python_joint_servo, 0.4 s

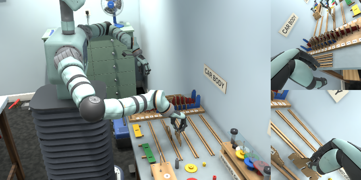R joints 31 72 -40 105 62 -57 56, 503 -354 74, 3 0 -100, 100 7 3, 0, tips 13 32 104, 17 44 105, 4 44 105. L joints 52 78 -59 129 78 -53 38, 407 191 137, 0 0 -100, -70 71 0, 30, tips 12 -18 105, 18 -60 106, 4 -61 105. Torso joints 286. Base. Camera 265 -1310 751, 5 90 -43, 100 -8 -5
right.servo_j([0.535, 1.255, -0.690, 1.825, 1.085, -0.995, 0.985])
right.gripper.move(0.000)
right.move_thumb(0.013, 0.032, 0.104)
right.move_index(0.017, 0.044, 0.105)
right.move_middle(0.004, 0.044, 0.105)
left.servo_j([0.904, 1.363, -1.035, 2.243, 1.355, -0.930, 0.660])
left.gripper.move(0.030)
left.move_thumb(0.012, -0.018, 0.105)
left.move_index(0.018, -0.060, 0.106)
left.move_middle(0.004, -0.061, 0.105)
torso.move(0.286)
base.move(0.000, 0.000, 0.000)

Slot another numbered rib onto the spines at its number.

right.servo_j([0.723, 1.038, -0.746, 1.816, 1.047, -1.269, 1.176])
right.move_thumb(0.014, 0.041, 0.101)
right.move_index(0.017, 0.038, 0.102)
right.move_middle(0.004, 0.041, 0.103)
left.servo_j([0.903, 1.364, -1.034, 2.245, 1.354, -0.929, 0.661])
